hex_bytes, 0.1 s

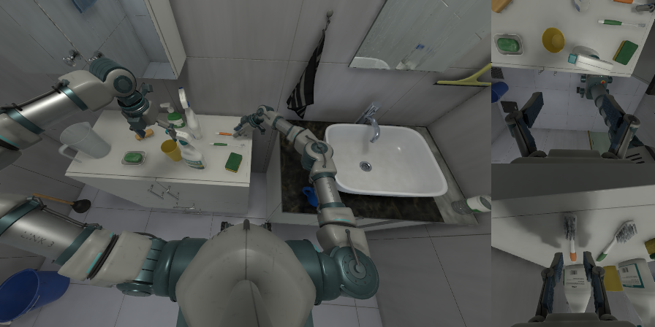R -51 740 571, -66 75 7, -11 0 -99, 35. L -299 464 342, 0 100 0, 100 0 -2, 96. Base. Camera 1624, 0 89 45, 100 0 0

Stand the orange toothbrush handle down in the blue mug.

808804813800800800A1B800800800800800800000800800800
